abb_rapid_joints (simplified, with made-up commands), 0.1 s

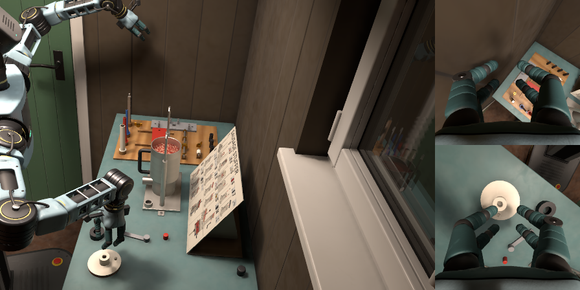R joints 65 89 -79 126 -93 87 113, 321 -351 878, -16 -1 -99, -25 97 3, 30, tips 19 -23 131, 19 23 131, -19 23 131, -19 -23 131. L joints 146 66 -122 87 -97 75 -52, 581 464 1226, 66 24 -71, 34 -94 0, 30, tips 19 23 131, 19 -23 131, -19 -23 131, -19 23 131. Torso joints 675. Base. Camera 233 -1234 1870, 35 75 -57, 93 -34 13
T_ROB_R: MoveAbsJ [65.5,89.0,-78.8,126.2,-93.1,87.1,112.6], v10, fine, tool0;
T_ROB_R: g_MoveTo 29.6;
T_ROB_R: Set_thumb [18.6,-23.1,131.0];
T_ROB_R: Set_index [18.6,22.7,130.9];
T_ROB_R: Set_middle [-18.6,23.3,131.0];
T_ROB_R: Set_ring [-18.6,-22.8,131.1];
T_ROB_L: MoveAbsJ [145.6,65.8,-121.9,87.1,-97.2,74.7,-52.4], v10, fine, tool0;
T_ROB_L: g_MoveTo 29.7;
T_ROB_L: Set_thumb [18.6,23.0,131.3];
T_ROB_L: Set_index [18.6,-22.9,131.1];
T_ROB_L: Set_middle [-18.6,-22.9,131.1];
T_ROB_L: Set_ring [-18.6,23.0,131.1];
Set_torso [675.4];
Set_base [0.0,0.0,0.0];

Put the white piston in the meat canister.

T_ROB_R: MoveAbsJ [63.7,90.9,-79.8,123.8,-93.8,84.7,119.6], v150, fine, tool0;
T_ROB_R: g_MoveTo 29.2;
T_ROB_R: Set_thumb [18.6,-22.6,131.1];
T_ROB_R: Set_index [18.6,22.6,131.1];
T_ROB_R: Set_middle [-18.6,23.0,131.8];
T_ROB_R: Set_ring [-18.6,-23.3,131.4];
T_ROB_L: g_MoveTo 29.8;
T_ROB_L: Set_thumb [18.6,23.2,131.3];
T_ROB_L: Set_index [18.6,-22.9,131.5];
T_ROB_L: Set_middle [-18.6,-22.9,131.5];
T_ROB_L: Set_ring [-18.6,22.9,131.5];
Set_base [0.1,0.0,0.0];
